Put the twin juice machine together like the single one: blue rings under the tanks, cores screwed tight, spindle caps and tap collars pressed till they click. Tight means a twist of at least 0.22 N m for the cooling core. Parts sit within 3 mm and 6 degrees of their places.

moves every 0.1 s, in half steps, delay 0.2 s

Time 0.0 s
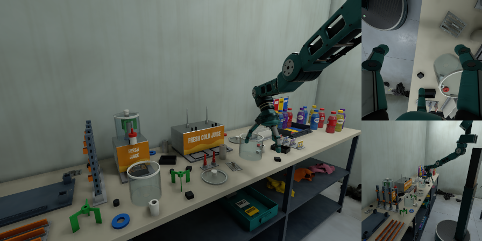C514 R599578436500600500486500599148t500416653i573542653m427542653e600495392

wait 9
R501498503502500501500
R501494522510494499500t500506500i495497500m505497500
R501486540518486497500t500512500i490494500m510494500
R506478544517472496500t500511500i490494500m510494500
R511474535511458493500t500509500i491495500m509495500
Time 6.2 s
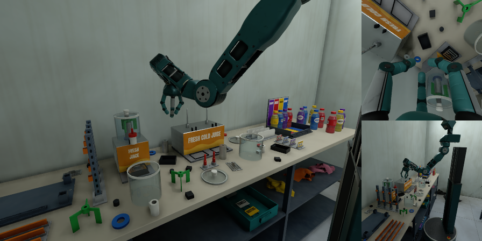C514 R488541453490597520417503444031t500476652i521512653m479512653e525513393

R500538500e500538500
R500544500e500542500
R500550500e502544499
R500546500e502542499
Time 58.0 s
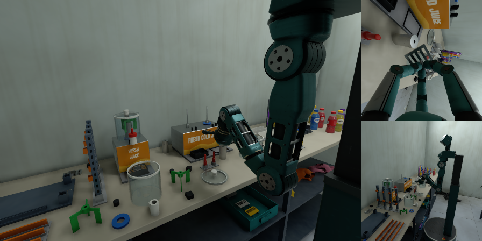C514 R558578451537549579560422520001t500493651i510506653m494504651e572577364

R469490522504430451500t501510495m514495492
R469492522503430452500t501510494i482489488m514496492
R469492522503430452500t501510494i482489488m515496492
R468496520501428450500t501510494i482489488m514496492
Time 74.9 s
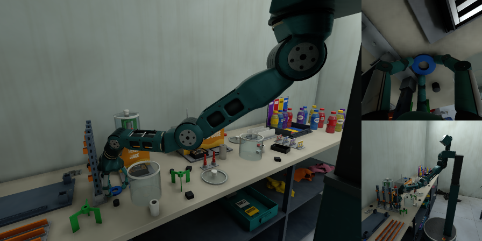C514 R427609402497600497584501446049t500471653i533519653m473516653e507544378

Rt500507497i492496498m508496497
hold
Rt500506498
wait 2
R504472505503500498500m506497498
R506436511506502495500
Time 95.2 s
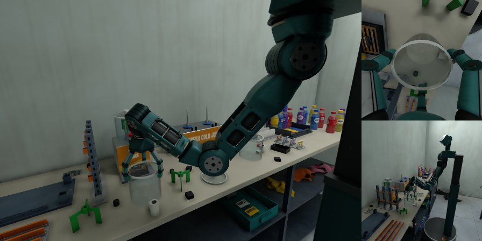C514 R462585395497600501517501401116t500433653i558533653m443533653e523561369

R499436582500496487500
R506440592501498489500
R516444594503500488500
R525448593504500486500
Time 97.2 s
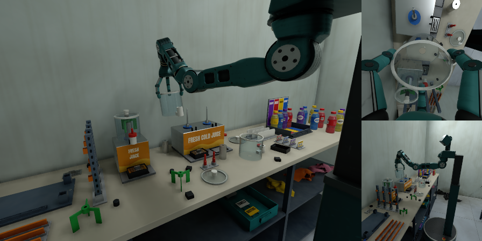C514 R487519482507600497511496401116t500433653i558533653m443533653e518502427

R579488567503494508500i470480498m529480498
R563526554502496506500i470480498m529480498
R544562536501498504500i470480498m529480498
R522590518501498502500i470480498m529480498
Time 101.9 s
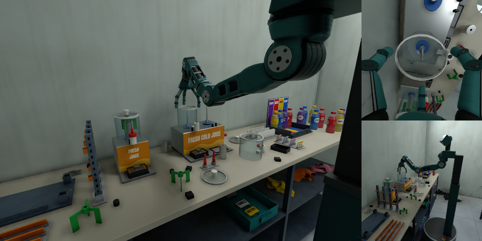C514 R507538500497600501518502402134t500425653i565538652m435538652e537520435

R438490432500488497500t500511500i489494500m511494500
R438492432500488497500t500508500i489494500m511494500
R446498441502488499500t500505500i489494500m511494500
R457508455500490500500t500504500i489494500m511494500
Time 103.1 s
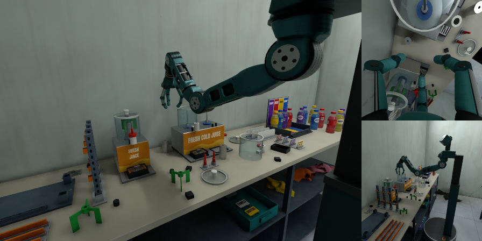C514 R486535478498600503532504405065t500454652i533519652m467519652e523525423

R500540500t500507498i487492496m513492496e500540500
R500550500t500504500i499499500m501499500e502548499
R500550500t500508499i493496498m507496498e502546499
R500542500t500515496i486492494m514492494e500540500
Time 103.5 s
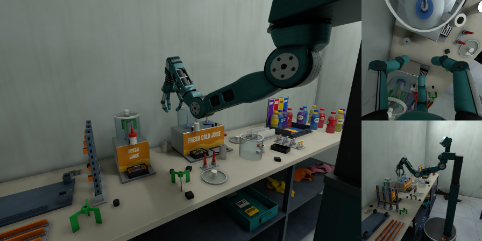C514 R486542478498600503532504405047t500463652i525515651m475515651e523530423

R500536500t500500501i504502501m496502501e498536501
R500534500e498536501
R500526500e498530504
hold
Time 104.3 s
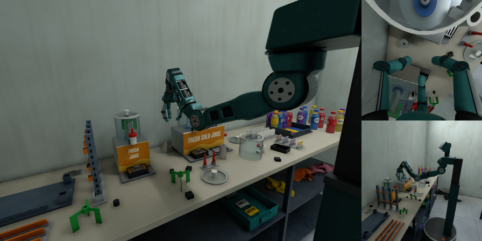C514 R486553478498600503532504405051t500466653i529517652m471517652e523543423

R478502515499500498500
R456506532497498500500
R444524542498492501500
R442546546498488501500
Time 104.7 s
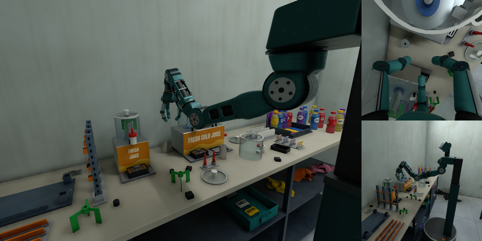C514 R483554480499600502532503405051t500466653i529517652m471517652e522542424

R444566542501490502500
R453580537
R480592533504504502500
R505594532504510502500
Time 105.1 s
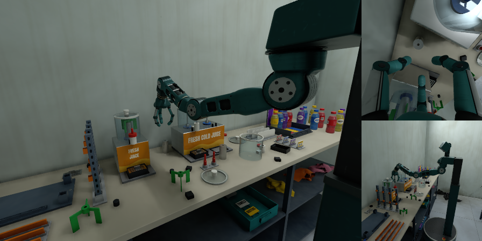C514 R472565489499600501539501408051t500466653i529517652m471517652e519532426

R516584523501510502500
R514564514501508502500
R509536508
R502512503
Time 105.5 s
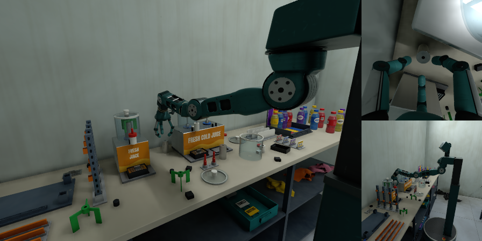C514 R472584495498600502533502406051t500466653i529517652m471517652e520533426

R500500500
hold
hold
R500506497
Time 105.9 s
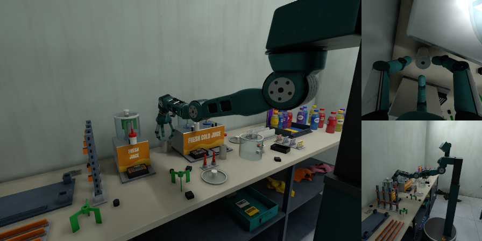C514 R473587496498600503532503405051t500466653i529517652m471517652e521534426

R502516496
R502528496
R502534499
R501524502
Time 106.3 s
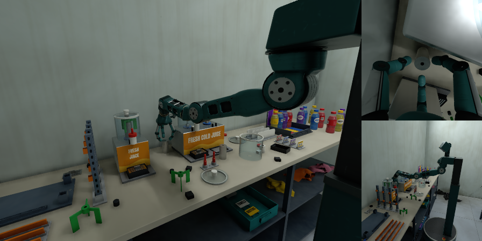C514 R473589495498600503532503405051t500466653i529517652m471517652e521536426

hold
hold
Rt500503500i498499501m502499501
Rt500505500i496498501m504498501
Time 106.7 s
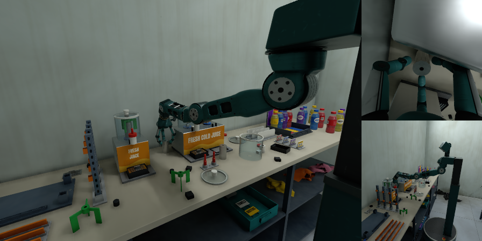C514 R473593495498600502532503405051t500466653i529517652m471517652e521537426

Rt500505500i496498500m504498500
Rt500505500i495497500m505497500
Rt500505500i495497500m505497500
Rt500505500i495497500m505497500
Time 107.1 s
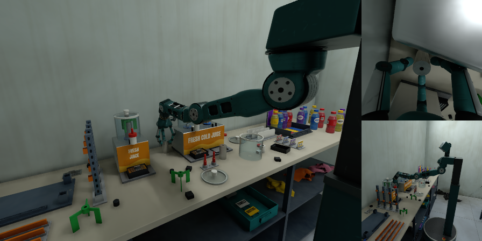C514 R473593495498600503532503405043t500471653i526515653m474515653e521537426

Rt500505500i495497500m502499500
Rt500502499i498499499m502499499
Rt500507497i491495496m510494496
Rt500513494i484491491m518490491
Ri485491492m517490492
Rm515491493
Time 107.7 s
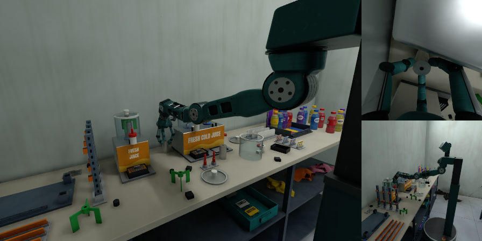C514 R473593495498600503532503405035t500475653i522513653m477513653e521537426

hold
Rt500511496
hold
hold
hold
R499498498
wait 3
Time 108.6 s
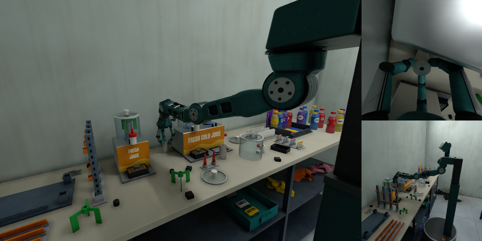C514 R473593495498600502532503405033t500476652i521512652m478513652e521537426

R496462501501498502500
R490426500503496500500
R483402498503494500500t500512495i484491493m516491493
R480394498501492502500
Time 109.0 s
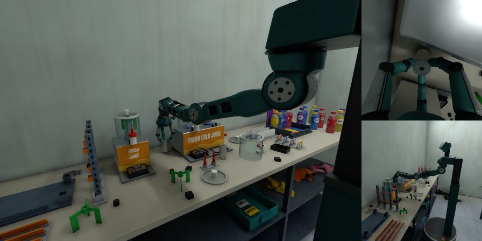C514 R472588495498600503533504406033t500476652i521512652m478513652e521537426

R484388500502492503500t500514494i482490491m518490491
R494390502502496503500t500515494i480488490m520489490
R508390507501502504500t500516493i479488489m521488489
R520392512499506506500
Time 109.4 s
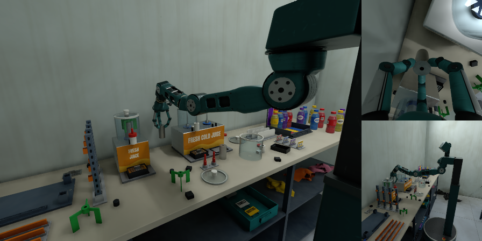C514 R469565495496600505538506408032t500476652i521512652m478512652e519528427

R531394516501508507500
R539396520502510506500
R545400521502512506500
R549404520502514506500
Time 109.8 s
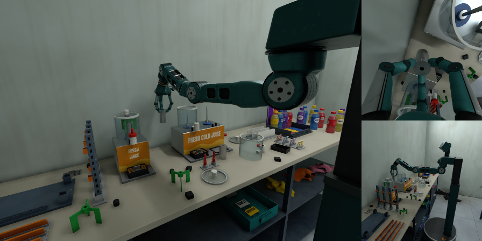C514 R474542498492599506533509406032t500476652i521512652m479512652e520515430

R559412517502516503500
R574422513500518500500
R589450506493516495500
R599482503490514490500
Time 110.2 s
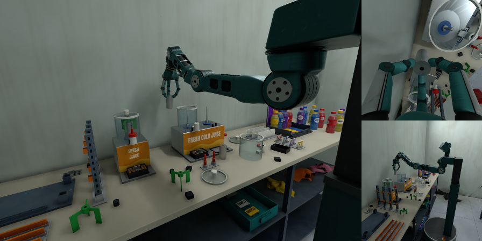C514 R485522503489599509522511403032t500476652i521512652m479512652e525504434

R592520501491510489500
R574548497493508491500
R540558496
R512554498
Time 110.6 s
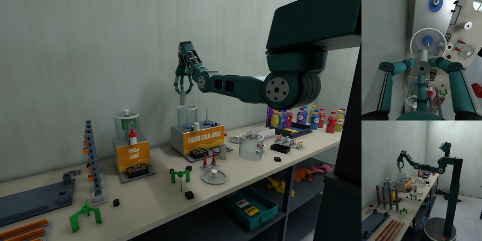C514 R506521503496600504513504401032t500476652i521512652m479512652e532505438

R500532497
R499510498
hold
hold
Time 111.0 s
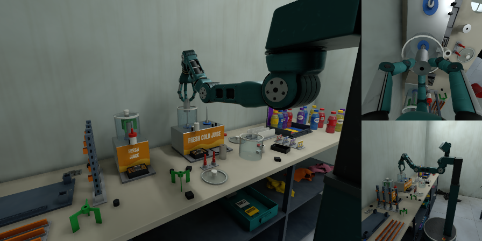C514 R509530503497600503512503401032t500476652i521512652m479512652e535517439

R502504499500500497500
R502510499
R502516499
R502520499
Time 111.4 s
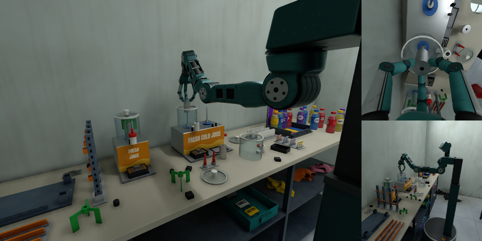C514 R509531503499600503512503401032t500476652i521512652m479512652e534517439

R500528500
R500536500
R500540500
R500542500
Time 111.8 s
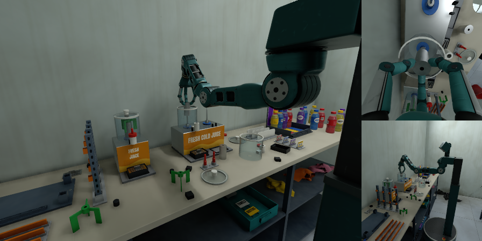C514 R509537503499600503512503401032t500476652i521512652m479512652e535521438

R502540499
R502538499
R500530500
R500520500500504500500
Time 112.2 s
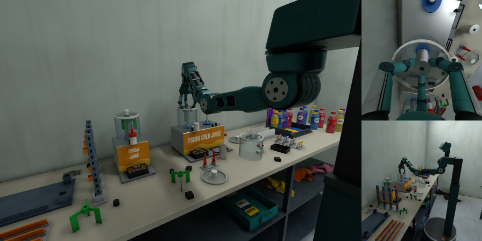C514 R509546502499600503512503401032t500476652i521512652m479512652e535529437

R500508500500518500500
R502502499500534500500
R502498499500552500500
R499498498500564500500
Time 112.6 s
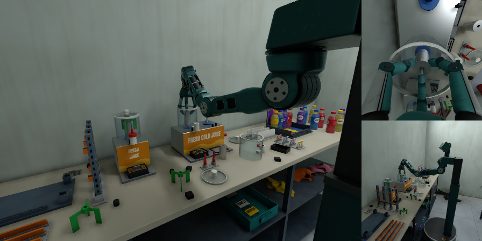C514 R509550503499600503502503400032t500476652i521512652m479512652e535532436

R499498498502576499500
R500498500500582497500
R502496499502572499500
R502496499500558500500
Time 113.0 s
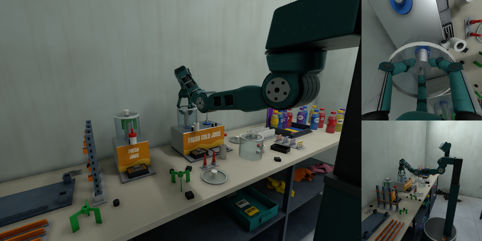C514 R509551502500600503453503412032t500476652i521512652m479512652e531527435

R500496500500548500500
R502496499502530499500
hold
R502496499500502500500
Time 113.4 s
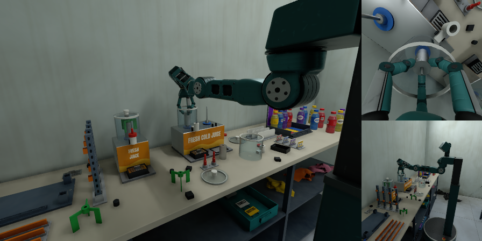C514 R509551503502600502421503439032t500476652i521512652m479512652e528511436

hold
hold
Rt500513495i483490492m517491492
Rt500505498i493496497m507497497
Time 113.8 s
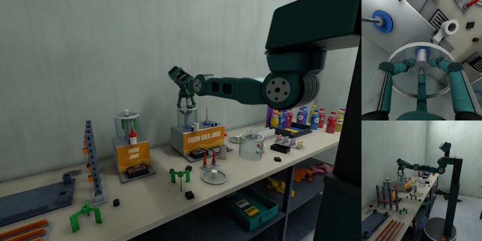C514 R509551503502600502420503440032t500476652i521512652m479512652e528508436

Rt500499500i501500500m499500500
Rt500499500
Rt500498500i501501500m499501500
Rt500498500i502501500m499501500
Rt500497500i503502500m497501500
Rm497501499
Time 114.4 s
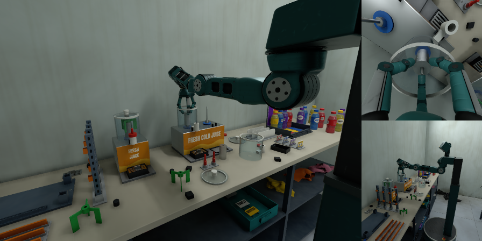C514 R509550502502600503420503440037t500474652i523513653m476514653e528508436

Ri503502499
Ri504502500
Ri505503500m496502500
hold
Rt500498500i506504501
Ri507504501m495503501
hold
R500498500t500497500i508505501m494503501
R500488500
R498478501500498500500t500499501i503502502m497502501
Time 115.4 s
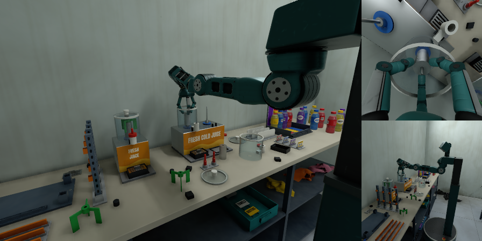C514 R509550502502600503420503440038t500472652i523513651m476514652e528508436

R498482501498484501500t500503501i498499501m499501500
R499492498498466501500
R502500499500458500500t500505500i494497500
R500500500500452500500t500502500i497498500
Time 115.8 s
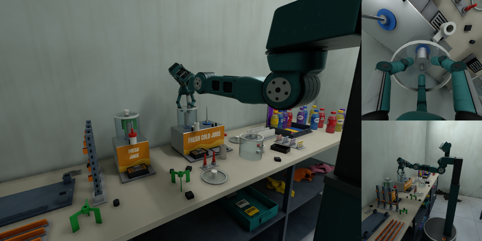C514 R509547502501600502425502434043t500472653i526515653m473516653e528506436

R500498500497438500500t500506498i492495497m508495498
R500496500497428500500t500502500i498499499m501499500
R503496500497426500500i499499500m503498500
R503498500497426500500t500499501m502499501
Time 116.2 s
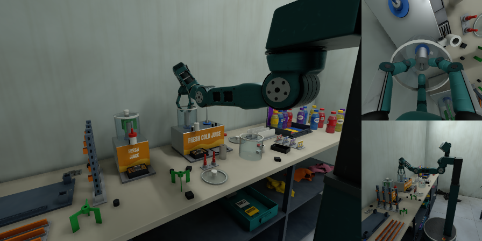C514 R509546502501600501459502409032t500477652i520511652m476514652e530521436

R501498502497424500500
R501500502498438501500t500502499i497498499m502499499
R500502500500468500500t500499500i499500500m502499500
R500510500500500500500t500499500
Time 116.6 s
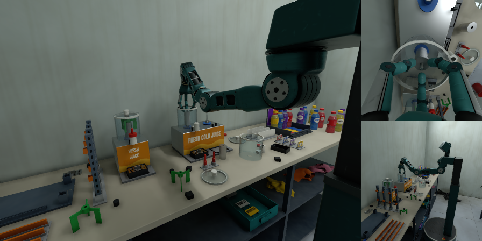C514 R509546503501600500514500401031t500477653i520512652m478513652e534527437

R499520498500526500500i501501501
R499522498500556500500
R499516498498588501500
R497514500498598501500i502501501
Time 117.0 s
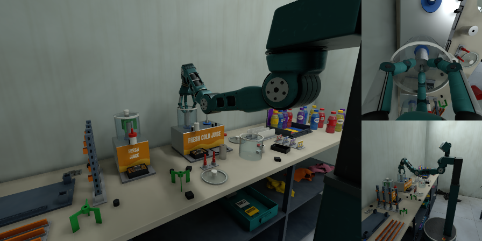C514 R509548503501600501508501400029t500477652i519511652m479512652e535529437

R497512502500584497500
R500512503500568497500t500501500
R500510503500562500500
R500502503
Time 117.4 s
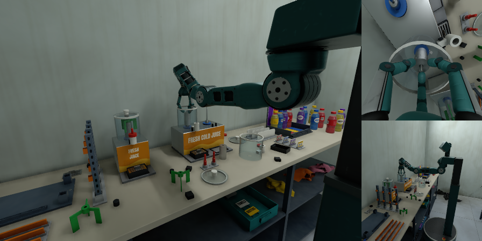C514 R509548502500600500447500415030t500476652i520512653m480511652e530521436

R500490503499492498500m499500502
R500488503499448498500
R501492502499416498500
R503498498500398500500m500500499
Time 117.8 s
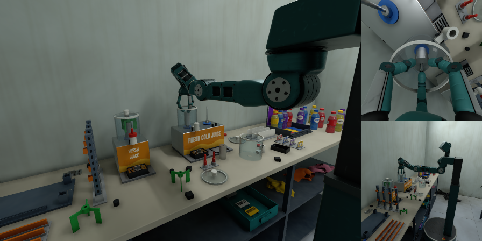C514 R509547503500600500438500421031t500477652i521512653m479512653e529513436

R503500498500390500500
R501508502500418500500m500500499
R501516502500480500500
R500520500500540500500
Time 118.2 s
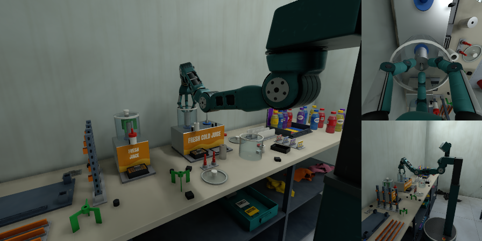C514 R509547502501600500508500400030t500477652i521512653m480512652e534527437

R499514498500584500500
R498512501500600500500i499500500m500500501
R500512503499586498500
R500510503499570498500
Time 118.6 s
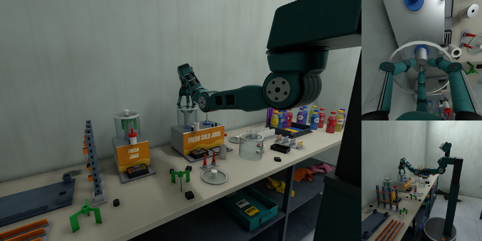C514 R509548502500600500474500404031t500476653i521512653m480511651e533527436

R500510503499564498500m499501502
R501502502500534497500i498499500
R501490502500492497500i498499499
R500488503499450498500i498499499
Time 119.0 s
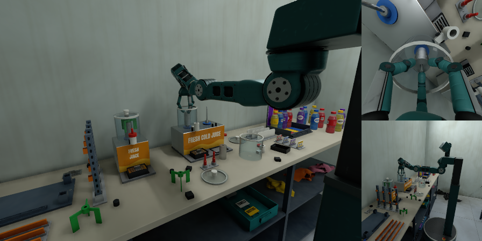C514 R509548502499600500431500428031t500476653i521512653m480511652e529513436

R500492500500418500500i500500499
R503498498500398500500i501500500m500500499
R504502499500390500500
R501508502500418500500
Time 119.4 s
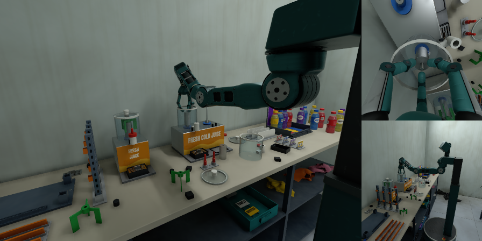C514 R509547502500600500469500405030t500477653i519511652m479512653e530521436

R501516502500480500500
R500518500500540500500
R499514498500584500500m501500500
R497512500499600498500
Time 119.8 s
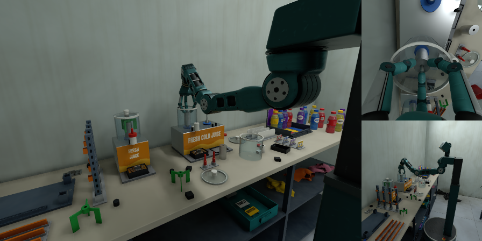C514 R510548503500600500508500400030t500477653i519511652m479512652e535529437

R497512500499586498500i501501502
R498512501500570500500
R498510501500564500500
R498502501500534497500
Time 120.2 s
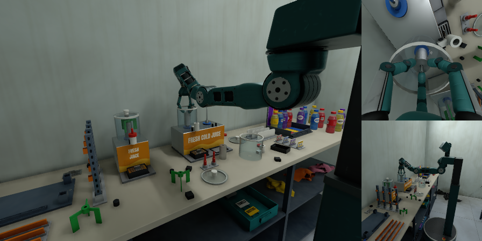C514 R509548502500600500447500415030t500476653i520512652m480512652e530521436

R500490503500488497500
R500486503499446498500m501500501
R500492500499414498500
R503498498500396500500i499500499
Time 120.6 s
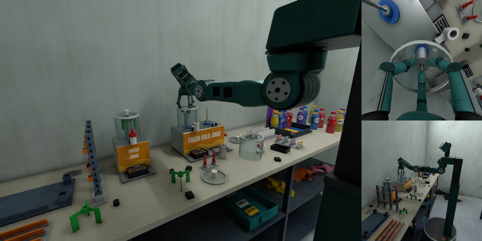C514 R509547503500600500440500420031t500477653i521512653m480512652e529514436

R504502499500390500500
R501502502500412500500m500500499
R501500502500458500500
R500500500
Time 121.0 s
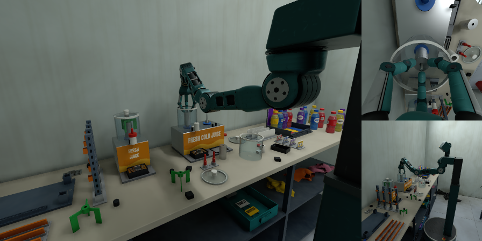C514 R509547502501600500511500401029t500477653i520512653m480511653e534527437

hold
hold
hold
hold
